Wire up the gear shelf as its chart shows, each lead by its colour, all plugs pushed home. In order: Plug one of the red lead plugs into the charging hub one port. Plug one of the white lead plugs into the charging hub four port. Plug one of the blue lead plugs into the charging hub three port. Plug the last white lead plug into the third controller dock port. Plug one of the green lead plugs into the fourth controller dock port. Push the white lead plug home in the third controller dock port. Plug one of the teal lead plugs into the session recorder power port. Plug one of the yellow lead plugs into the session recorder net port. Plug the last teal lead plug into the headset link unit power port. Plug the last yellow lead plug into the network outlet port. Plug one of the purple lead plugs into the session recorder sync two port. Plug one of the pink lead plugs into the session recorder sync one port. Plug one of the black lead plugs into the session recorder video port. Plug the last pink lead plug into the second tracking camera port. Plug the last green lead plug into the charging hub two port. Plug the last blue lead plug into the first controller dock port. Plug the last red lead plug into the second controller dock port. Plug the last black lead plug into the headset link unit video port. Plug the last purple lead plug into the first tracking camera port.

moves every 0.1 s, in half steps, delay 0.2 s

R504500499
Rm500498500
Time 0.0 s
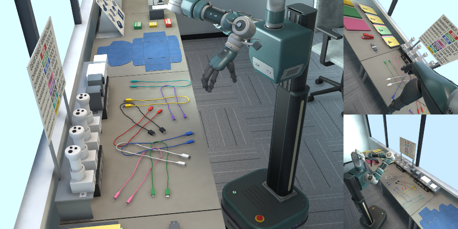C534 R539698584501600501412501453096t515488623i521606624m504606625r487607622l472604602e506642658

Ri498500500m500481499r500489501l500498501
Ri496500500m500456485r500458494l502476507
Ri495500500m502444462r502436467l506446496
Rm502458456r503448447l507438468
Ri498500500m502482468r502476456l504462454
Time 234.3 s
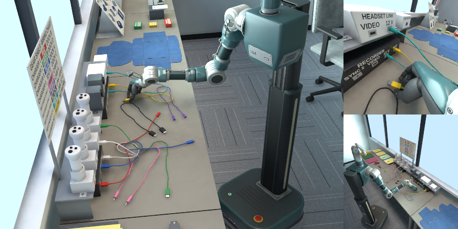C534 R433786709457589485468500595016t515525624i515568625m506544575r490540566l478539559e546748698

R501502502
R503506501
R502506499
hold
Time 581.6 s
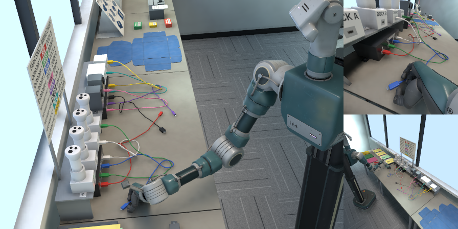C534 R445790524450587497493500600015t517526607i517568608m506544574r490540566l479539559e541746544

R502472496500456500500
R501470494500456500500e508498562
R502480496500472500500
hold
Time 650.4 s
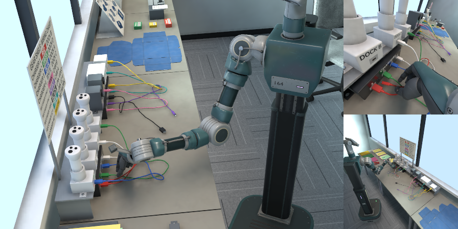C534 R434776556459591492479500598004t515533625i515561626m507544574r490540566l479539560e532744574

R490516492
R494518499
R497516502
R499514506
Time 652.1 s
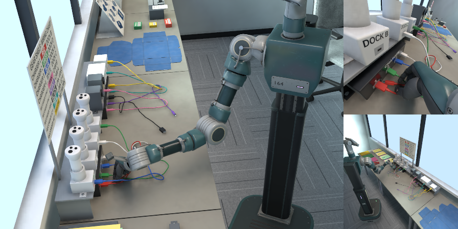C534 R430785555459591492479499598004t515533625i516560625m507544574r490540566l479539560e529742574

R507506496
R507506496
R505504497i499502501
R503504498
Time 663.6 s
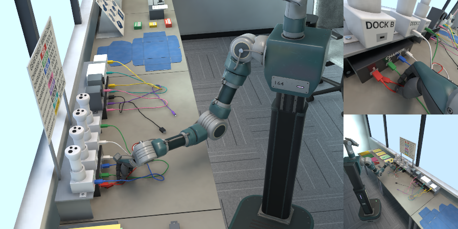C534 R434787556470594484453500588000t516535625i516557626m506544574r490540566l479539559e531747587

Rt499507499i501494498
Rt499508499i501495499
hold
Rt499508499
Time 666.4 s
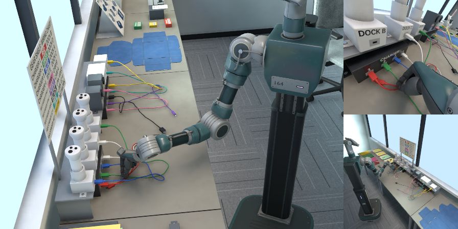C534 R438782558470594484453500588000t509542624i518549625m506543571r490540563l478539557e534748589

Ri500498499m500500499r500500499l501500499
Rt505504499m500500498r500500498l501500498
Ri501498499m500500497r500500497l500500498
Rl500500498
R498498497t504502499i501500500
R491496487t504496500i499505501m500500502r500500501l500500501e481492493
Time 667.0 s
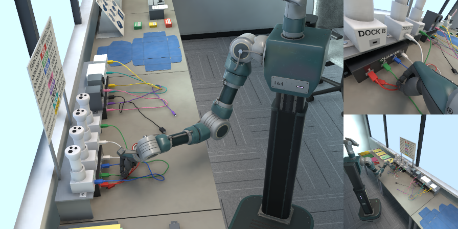C534 R438782558470594484453500588000t510543624i518550625m506543571r490540563l479539557e534748589

R486498486t503490500i498511501m500500504r500500502
R484500491t503489501i498512501r500501503l500500503
R487506494i499508500r500500502
R492512496t501496500i499503500r500500502
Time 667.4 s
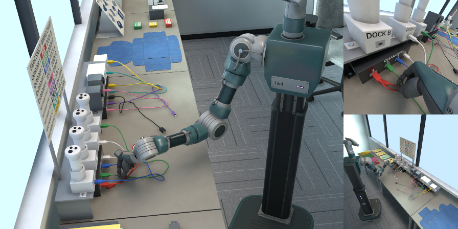C534 R436782556470594484453500588000t513537624i517557626m506543573r490540563l478539557e532747588

R496516498t501499500
R500516500t501500500
R500510500
R503508501t501501501
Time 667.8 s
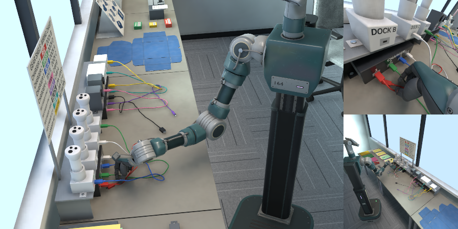C534 R434785555470594484453500588006t514532624i516562626m506543574r490540566l478539559e530746587

Ri499499500
Rt501501500
Rt500501500i499498499
hold
hold
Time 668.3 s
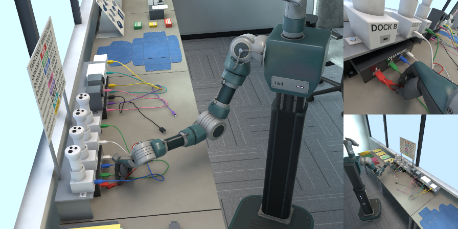C534 R434786555470594484453500588004t516533625i516561626m506543574r490540566l478539559e530746586

R502500503496500498500
R503502505486500493500i499501501
R508502504482500491500
R512500504482500491500i500501500
R518498502487502492500t498500500
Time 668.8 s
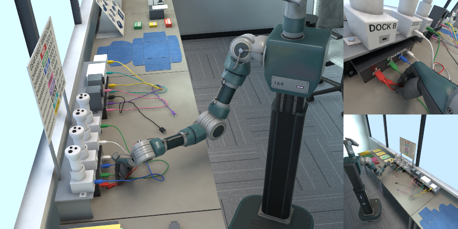C534 R434786555472594480453505588003t516534625i516560625m506543574r490540566l478539559e530746587

R524498501492504496500
R529498497t498499499
R531498496498504501500e514506510
R532498498500506500500t500499500e506504520
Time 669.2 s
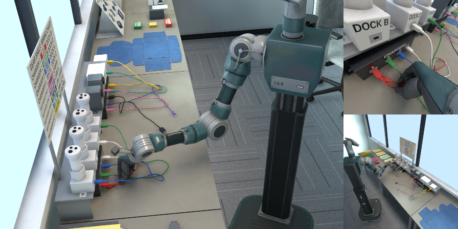C534 R437786555477593471455516588003t515534625i516560625m506543574r490540566l478539559e533748587

R531498499500506500500e506504520
R531498499500504500500e509506513
R531498499500504500500e511506512
R524498501i499501501e504502514
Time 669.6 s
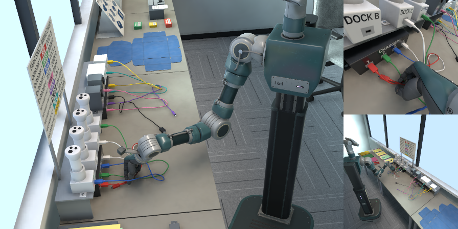C534 R443786554476593471458517589004t514533624i516560625m506543574r490540566l478539559e535749591

R517500501e498500516
Re493500512
hold
Ri499502500
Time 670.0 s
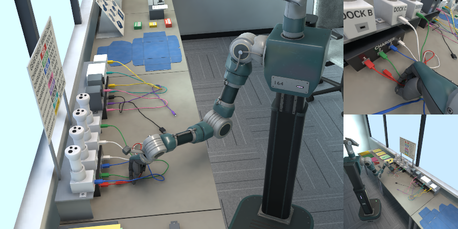C534 R448786554475593472460517590004t514533624i516560626m506543574r490540566l478539559e537750594

hold
hold
R501500502502500499500t500497500i498505500
R496496501503502501500i498506499
R493492500508504504500i498507500
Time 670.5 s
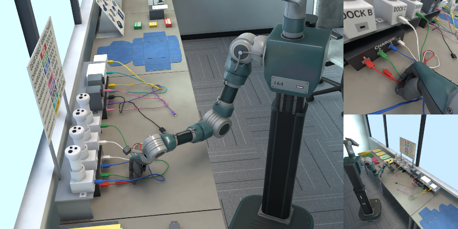C534 R448786554475593472460517590004t514533624i516560626m506543574r490540566l478539559e537750594

R490484499510508508500i498505500
R486476497512516511500i499500500
R481470496514524514500i500498500
R476472497513528513500
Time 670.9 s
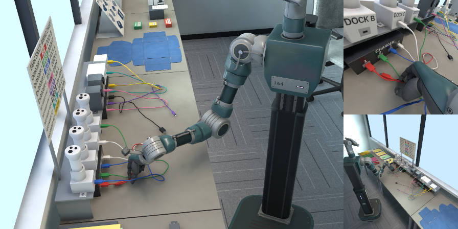C534 R446784554470593478464510593010t514530624i515567625m506543574r490540566l478539559e535749593

R477476498508526509500
R484484498503520505500i500499500
R492490498501512502500
hold
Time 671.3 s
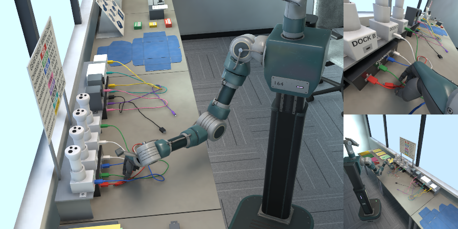C534 R440779554460591493481500598009t514530624i515565625m506543574r490540566l478539559e530746584

R501498502
hold
R501498502499500503500
hold
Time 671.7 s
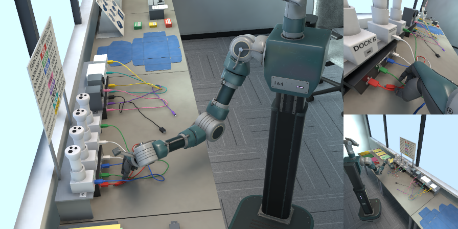C534 R439778554460591494485500599009t514530624i515565626m506543574r490540566l478539559e528744582

R503498501500500500500
R501500502500498500500
R486502507499484503500
R470504513501470504500
R474508512499466503500
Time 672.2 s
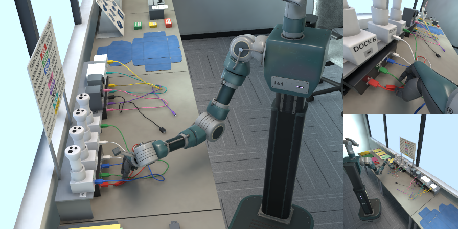C534 R439778554459591494484500599009t514530624i515565626m506543574r490540566l478539559e528745582

R487512506498466501500
R494514502500472500500
R497512499501480502500
R501514497
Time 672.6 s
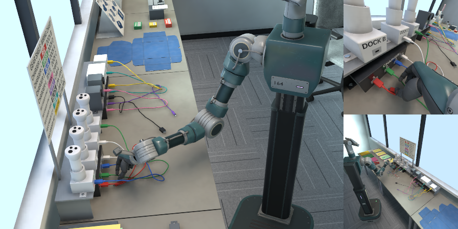C534 R434780555460590484462500593009t514530624i515565626m506543574r490540566l478539559e528746591

R504514495500496500500e497498507
R506514494
R507512496
R505512497t500499500
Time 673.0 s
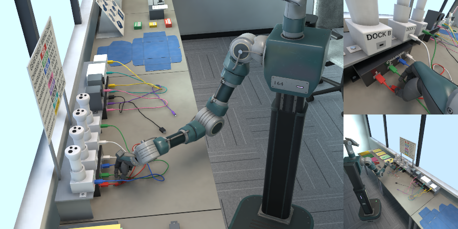C534 R433784554462590481453499589009t514530624i515565626m506543574r490540566l478539559e528747594

R503510498
R504510499
Rt499497501
R501508502500500500500t498496501
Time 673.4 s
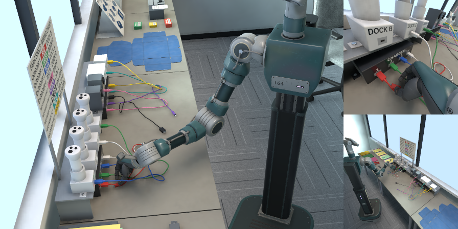C534 R434785553462590481453499588007t516532624i515565626m506543574r490540566l478539559e529747594

Rt497495501
hold
R503506501t497494501
R503502498
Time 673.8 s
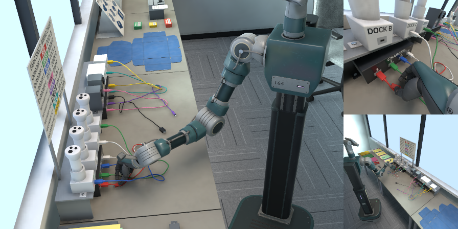C534 R434785553461590480453499588007t516532624i515565626m506543574r490540566l478539559e529747594

R505500497t497495501
R507500496t497496501
R507502496
R507504496
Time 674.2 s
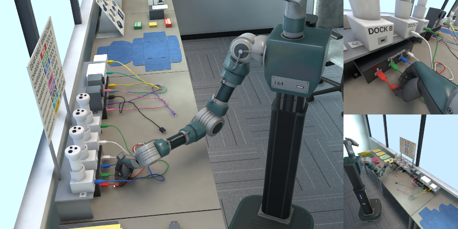C534 R434786553462590480453499588010t516529624i515565626m506543574r490540566l478539559e529747593

Rt497498500
R504504499
hold
hold
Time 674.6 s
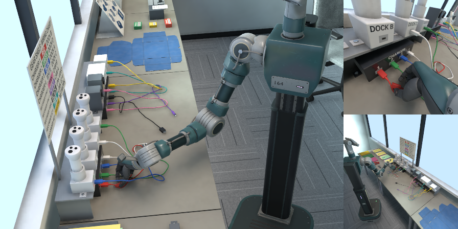C534 R435786552462590480453499588011t515528625i515565626m506543574r490540566l478539559e529747593

hold
R501498502t496498501
R502496503
R501496504t496499500
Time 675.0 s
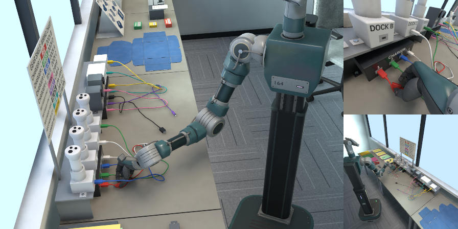C534 R435786552461590480453499588010t515529624i515565626m506543574r490540566l478539559e529747593

R501496504
hold
Rt498499500
Rt499499500
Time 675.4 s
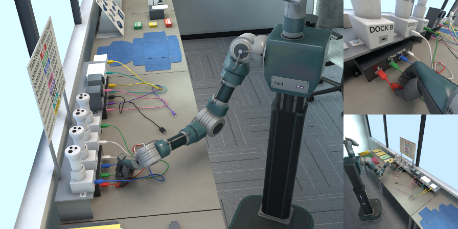C534 R434786552462590480453499588011t514528625i515565626m506543574r490540566l478539559e529747593

Rt500499500
hold
R502500503
R502502503
R501504502t501500500
R501506502
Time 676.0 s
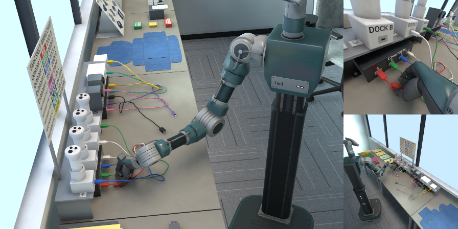C534 R434786553462590481453499588010t514529624i515565626m506543574r490540566l478539559e529747593

R501506502
R499508503
hold
Rt500501500
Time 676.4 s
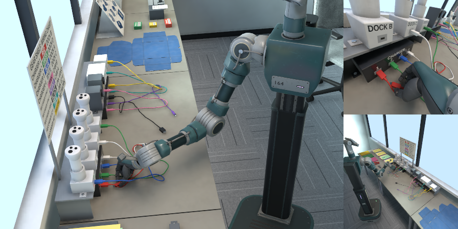C534 R434786553462590480453499588010t515529624i515565626m506543574r490540566l478539559e529747593

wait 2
R499506503
R501504504t500502500
R499504506
R499504506t500503500
R499504506
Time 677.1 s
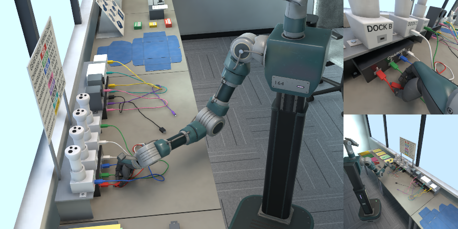C534 R434786553462590480453500588011t515528625i515564625m506543574r490540566l478539559e529747594

R499506506t500505499
hold
Rt500506499
Rt500507499
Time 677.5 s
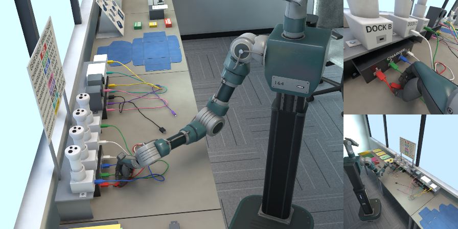C534 R434786554462590480453500588012t515526625i515564625m506543574r490540566l478539559e529747594

hold
hold
R499504506t499508498
R497504507
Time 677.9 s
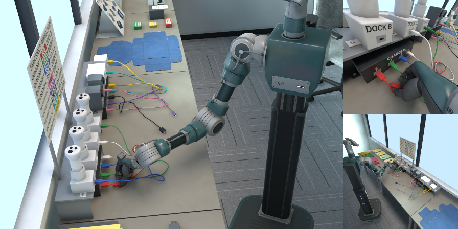C534 R434786554462590480453500588012t515527625i515564625m506543574r490540566l478539559e529747594

R498504508t499508498
R498504508
hold
hold
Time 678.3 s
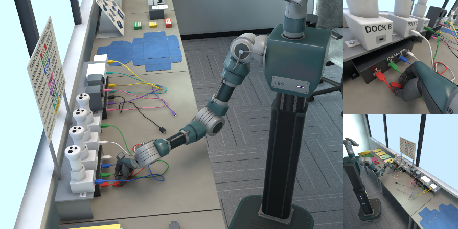C534 R434787554462590480453500588009t515529624i515564625m506543574r490540566l478539559e529747594

hold
R501502502t499501500i500495500
R502502499t499500500
R503502498i501495500
R505502497i501495500
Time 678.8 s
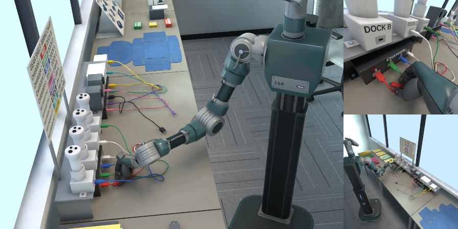C534 R433786555462590480453500588008t515530624i515563625m506543574r490540566l478539559e529747594

Ri501495500
Ri500495500
Rt500504499i501496498
Rt500509498i501491497m500500498r500500498l501500498
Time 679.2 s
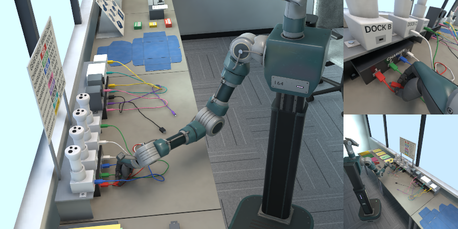C534 R433786554462590480453499588005t516530624i516557626m506543574r490540566l478539559e529747594

Rt500513497i502488495m500500497r500500497
Rm500500497l501501497
Rm500500497r500500497
Rm500500497r500500497l501500498
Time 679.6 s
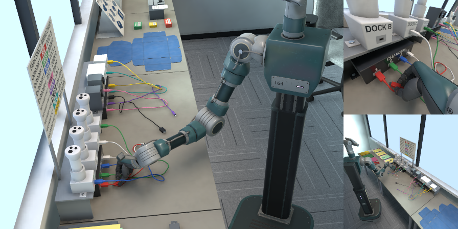C534 R434787554462590480453499588003t516532624i516556626m506543572r490540564l479539558e529747594

Rm500500497l500500498
Rm500500497r500500497l500500498
R503500501
R503498501i502488496m500500497r500501497l500501498
R503494501
R501492502m500500497r500501498l500501498
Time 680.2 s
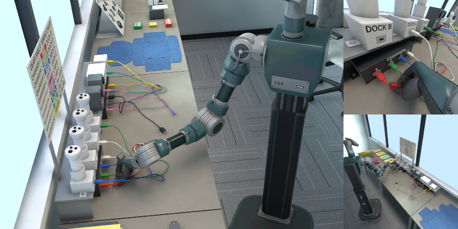C534 R434786554462590480453499588003t516532624i516556625m506544567r490540559l479540554e529747594

R498492504
R496496508t501508498i501494498m500501498r500501499
R494496509t501509497i501492497m500501499r499502499
R497500507
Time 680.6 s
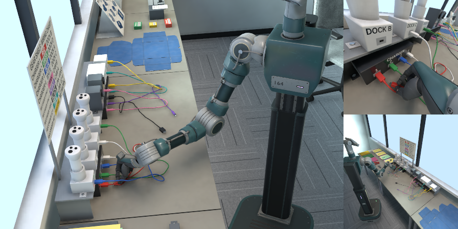C534 R433786554462590481453499588000t515535624i517552625m506544564r490541557l478541552e529747594

R501504504t501510497i502490496
R501506502
R501506502
R501506502
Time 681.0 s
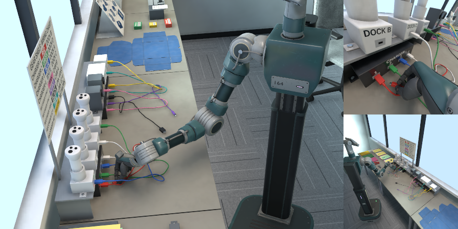C534 R432786556461590480453499588000t515536623i517552625m506545563r490543556l478541551e528747595

hold
hold
R503504501t500505499i501495499
R503500501t500501500i500501500
Rt500499500
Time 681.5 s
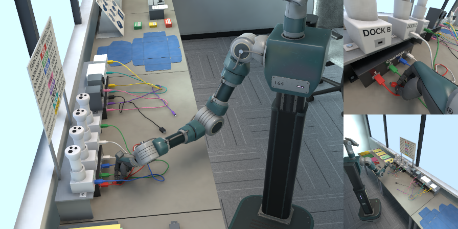C534 R432786556461590480453499588000t516535624i517552625m506545563r490543556l478541551e528747594

R503498501t500499500i499502500
Rt500498500i499503500
Rt500497500i499504500
Rt500494500i499511500m500500502r500499502l500499502
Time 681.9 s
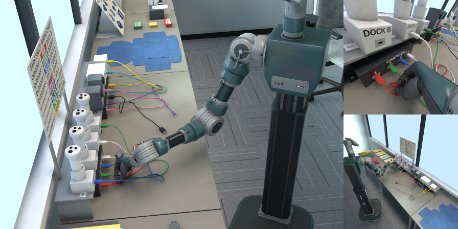C534 R432785556462590480453499588000t515533624i517553625m506545563r490543556l478541551e528747594

Rt500494500m500499507r501497504l501497503
Rt500496500i499508501m500500505r500498506l501498505
Rt499500500i499506501m500500503r500499503l500500504
Rt500503500m500499504r500500502l500500503
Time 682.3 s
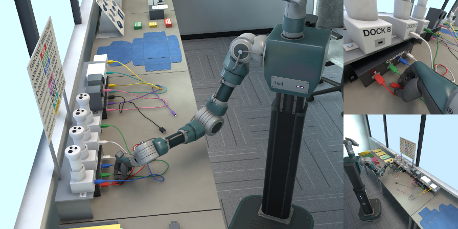C534 R432786556462590481453499588009t515528624i516560624m506544566r490541558l478540553e528747594

Ri499504501m500499505r500500502
Rm500499504l501500502
R502500499i499503501m500500502r500500502
R502502499i499503500m500501501r500500502l501500502
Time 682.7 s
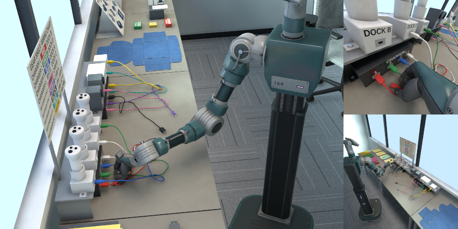C534 R432785556462590481453499588009t515529624i516564625m506543572r490540562l478539557e528747594

R502504499r500500502l500500501
R503504501i499502500r500500502
R503506501
R501508502
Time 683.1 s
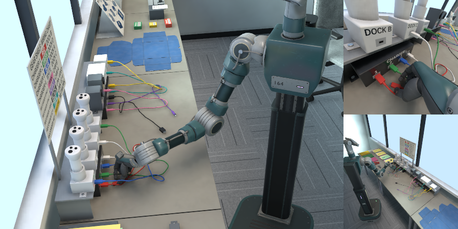C534 R432786555461590481453499588010t515530624i515565625m507544574r490540565l479539559e528747594

hold
Ri499501500
Rt499499501
hold
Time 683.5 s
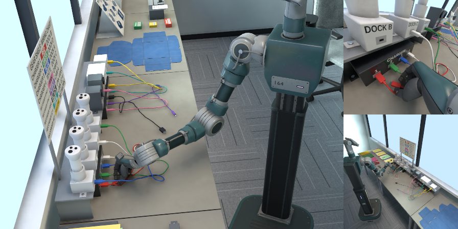C534 R432787555461590481453499588009t516530624i515565625m507544574r490540566l478539559e528747594

Rt499501500i500498500
R504502499t499505500i500496500
R505502497i500496500
Rt499505500i500496500
Rt499506499i500495500
